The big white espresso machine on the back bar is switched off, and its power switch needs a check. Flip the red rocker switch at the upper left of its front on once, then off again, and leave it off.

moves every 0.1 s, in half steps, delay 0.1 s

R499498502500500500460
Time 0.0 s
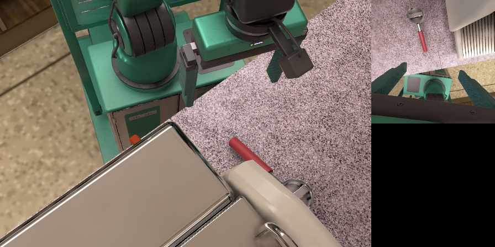C568 R523650324500600500405500469128e476598417

R499498504501496503460
R498498506504490506460
R496498505507484511460
R496496505506478513460
R494496504505474512460
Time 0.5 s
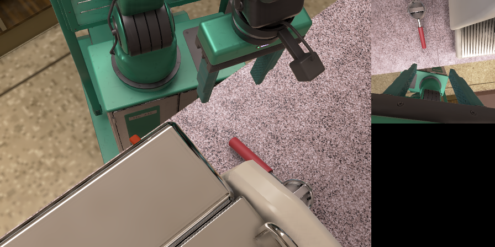C568 R523650324494600504408496461065e480597416

R491498503498472512476
R489498496491474510500
R487496494482476505500
R485496487475480498500
R486496485469484492500
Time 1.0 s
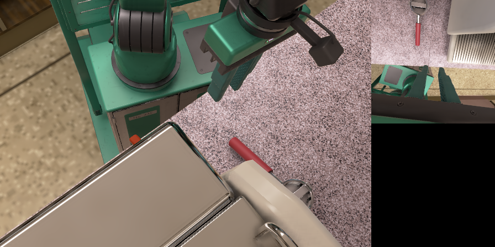C568 R520650323486599493421485441026e489598421

R485496482467490485500
R484494484468494481500
R482494484471500478500
R483492486473504474500
R483490486473506472500
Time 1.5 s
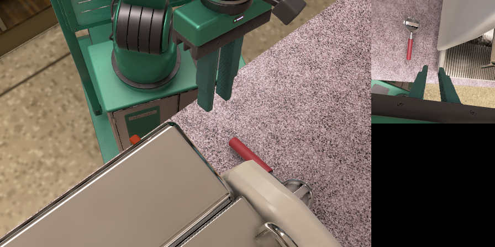C568 R516649317503594466421481442026e494604440

R483490486478508472500
R483490486481510469500
R481490488484510465500e483500501
R482488490486512466500
R482488490488512465500
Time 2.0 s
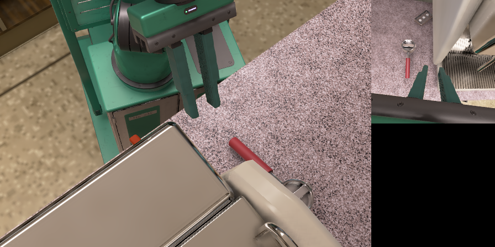C568 R512647313524582448413495451026e488609450

R482488492493512464500
R481488494497514465500
R481486494499514464500
R483486494499512464500
R480486496501512465500
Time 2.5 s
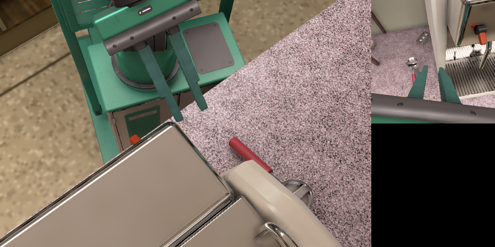C568 R507644310542568440410522462026e481610454

R480484498503512465500
R480484496505512464500
R482486496507512465500
R480484498510512463500
R479482500512510464500
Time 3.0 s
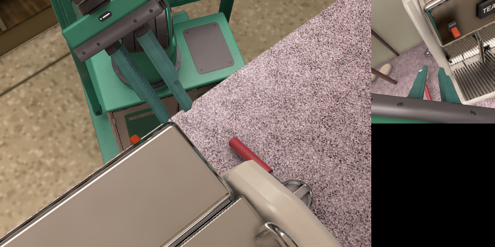C568 R502641309556554437419552474026e472611453

R480482498511510466500
R480482498511510466500
R479482500511510466500e480482458
R475480498512508464500
R475480498514508464500
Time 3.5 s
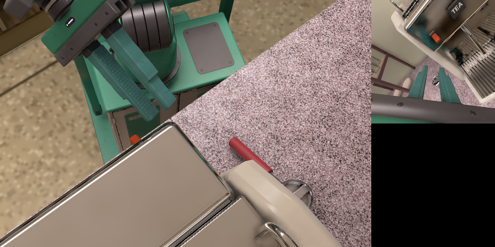C568 R496636308566540437441580489026e463611450

R475480498514508464500
R475476498513508466500
R472474497513508466500
R468472496513508466500
R462470494514508464500
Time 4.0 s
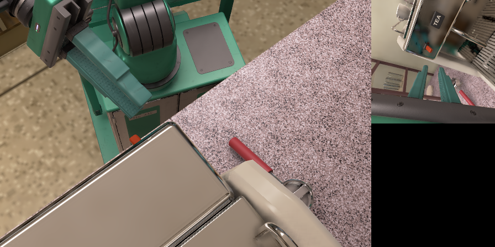C568 R489630306572526436469595504026e455611447

R464470495512508470500
R466474495509508478500
R480482498504506487500
R490492499502502494500
hold
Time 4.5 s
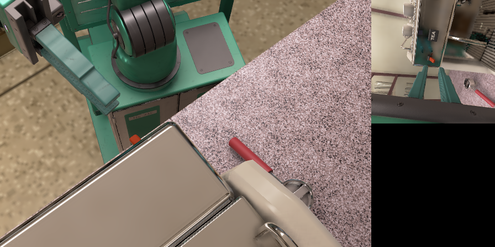C568 R482625305572518433487598512026e450612447

R499498504
hold
hold
R499496504
R498496506
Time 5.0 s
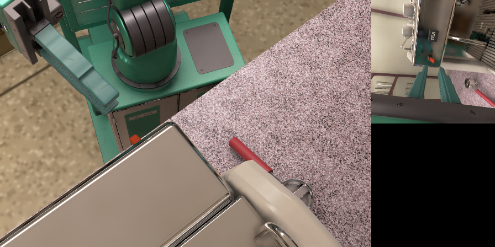C568 R482625305572518433487598512026e450613446

R498496506
hold
hold
R507500485
R517502468
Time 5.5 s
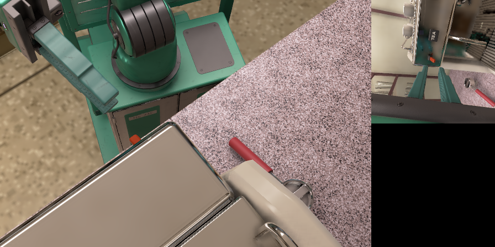C568 R482624305572518433487598512026e450613447

R524504457
R526504460
R526506466
R523502476
R516490488
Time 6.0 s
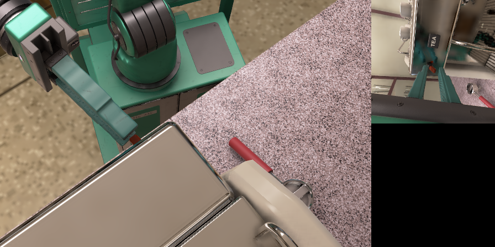C568 R489626294572518433487598512026e451608438

R509476497
R499468502
R499466502
R499478502
R499490504
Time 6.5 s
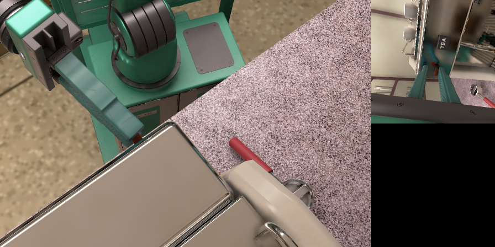C568 R490620293572518433487598512026e451608436

hold
hold
R498506506
R496518505e512486468
R496526505e513484466
R498530506
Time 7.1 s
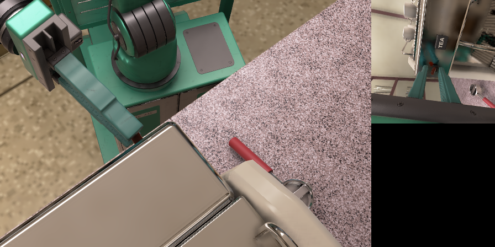C568 R490623293572518433487598512026e451608437

R496530505
R496526505500500500540
R489514513500500500540
R478500522500500500540
R464492533500500500540
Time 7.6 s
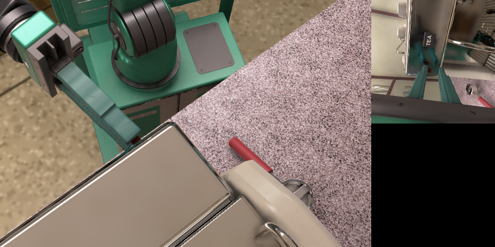C568 R488629295572517433487599512027e452608437

R457488541500500500540
R456488545500500500540
R459488541500500500540
R467490531500500500521
R476492522
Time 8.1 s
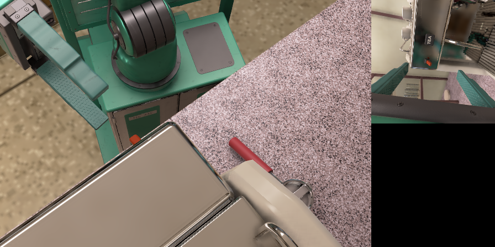C568 R477626305572517433487599511128e448613446

R490496511
hold
hold
hold
hold
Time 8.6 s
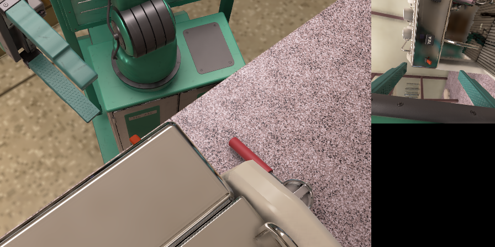C568 R476626306572517433487599511128e447613447

hold
hold
hold
hold
hold
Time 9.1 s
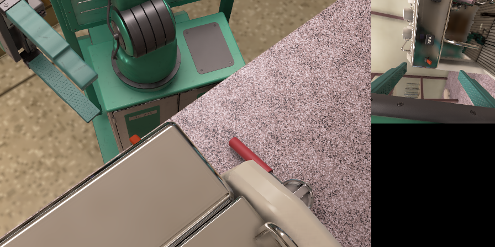C568 R476626306572517433487599511128e447613447

hold
hold
hold
hold
hold
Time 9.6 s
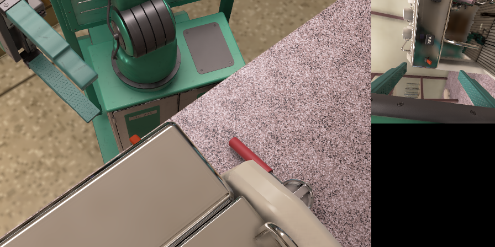C568 R476626306572517433487599511128e447613447

done
